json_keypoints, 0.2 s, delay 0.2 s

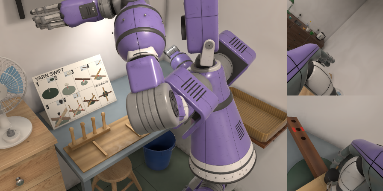R 395 -577 98, 1 1 -100, -44 -90 -1, 25, tips 15 27 124, 24 67 125, 5 66 125, -10 41 57. L 333 360 785, 98 -7 -20, -5 -100 6, 96, tips 15 12 123, 21 -106 124, 4 -106 125, -13 -107 122. Base. Camera -284 824 1014, 47 -67 -57, -82 -58 0
{"right": {"points": [394.1, -578.0, 218.1, 404.9, -556.7, 98.4, 385.3, -596.7, 97.8], "thumb": [14.6, 26.6, 124.0], "index": [23.5, 66.7, 125.1], "middle": [5.3, 65.7, 125.2], "ring": [-9.8, 41.3, 57.1]}, "left": {"points": [216.1, 367.5, 809.0, 330.1, 301.7, 788.6, 336.5, 417.3, 781.1], "thumb": [15.0, 12.0, 123.1], "index": [21.1, -105.6, 124.2], "middle": [4.0, -106.2, 125.3], "ring": [-12.6, -106.9, 121.5]}, "base": [0.0, 0.0, 0.000]}

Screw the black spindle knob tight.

{"right": {"points": [396.2, -576.2, 219.1, 406.2, -565.8, 99.1, 385.2, -586.7, 99.2], "thumb": [18.6, 58.6, 112.0], "index": [21.3, 50.7, 120.1], "middle": [5.3, 50.7, 119.2], "ring": [-10.8, 43.0, 55.5]}, "left": {"points": [216.0, 367.1, 809.1, 330.0, 301.2, 788.7, 336.5, 416.8, 781.3]}}
